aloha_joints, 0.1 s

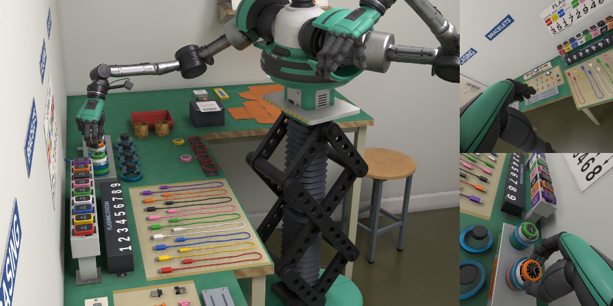R joints 45 36 -30 65 73 -68 -48, 592 -274 900, 0 0 -100, 64 77 0, 32, tips 15 23 124, 24 70 125, 6 69 124, -10 43 56, -22 42 51. L joints 97 123 -50 119 111 -92 3, 236 476 1279, 0 0 -100, -100 0 0, 96, tips 15 12 123, 21 -106 124, 4 -106 125, -13 -107 122, -28 -104 102. Torso joints 329. Base. Camera 1070 1506 1634, -44 -81 -39, -88 47 0
[1.699, 2.148, -0.870, 2.082, 1.932, -1.605, 0.047, 1.00, 0.015, 0.012, 0.123, 0.021, -0.106, 0.124, 0.004, -0.106, 0.125, -0.013, -0.107, 0.122, -0.028, -0.104, 0.102, 0.790, 0.636, -0.531, 1.138, 1.266, -1.188, -0.832, 0.33, 0.015, 0.023, 0.124, 0.024, 0.070, 0.125, 0.006, 0.069, 0.124, -0.010, 0.043, 0.056, -0.022, 0.042, 0.051, 0.329, 0.000, 0.000, 0.000]

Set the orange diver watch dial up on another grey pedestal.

[1.698, 2.146, -0.869, 2.081, 1.932, -1.605, 0.048, 1.00, 0.015, 0.012, 0.123, 0.021, -0.106, 0.124, 0.004, -0.106, 0.125, -0.013, -0.107, 0.122, -0.028, -0.104, 0.102, 0.794, 0.635, -0.534, 1.137, 1.261, -1.190, -0.830, 0.35, 0.015, 0.022, 0.124, 0.024, 0.071, 0.125, 0.006, 0.071, 0.125, -0.010, 0.043, 0.056, -0.022, 0.042, 0.051, 0.329, 0.000, 0.000, 0.000]
